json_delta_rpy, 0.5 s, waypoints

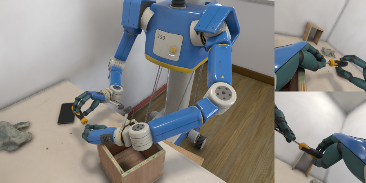R 635 -105 859, 94 -2 -33, 32 -11 94, 27, tips 15 23 124, 24 64 125, 6 65 125. L 670 1 859, -28 -88 -39, -95 31 -2, 0, tips 16 -41 124, 23 -51 125, 7 -53 125. Base. Camera 1004 483 1443, -64 -49 -59, -61 79 0

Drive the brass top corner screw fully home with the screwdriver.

{"right": {"position": {"x": 2.3, "y": 3.6, "z": -0.8}, "rotation": {"roll": 1.0, "pitch": 3.4, "yaw": 0.0}, "grip": 0.11, "thumb": {"thumb_x": 2.0, "thumb_y": 24.7, "thumb_z": -6.6}, "index": {"index_x": -2.1, "index_y": -13.0, "index_z": -4.0}, "middle": {"middle_x": -0.9, "middle_y": -11.5, "middle_z": -5.0}}, "left": {"position": {"x": -1.2, "y": -0.8, "z": -6.2}, "rotation": {"roll": -2.1, "pitch": 1.5, "yaw": 0.2}, "grip": 0.03, "thumb": {"thumb_x": 0.0, "thumb_y": 4.5, "thumb_z": 0.5}, "index": {"index_x": 1.0, "index_y": -6.6, "index_z": 0.5}, "middle": {"middle_x": 0.0, "middle_y": -4.6, "middle_z": -0.5}}, "base": {"forward": 0.1, "left": 0.1, "turn_left": 0.0}}
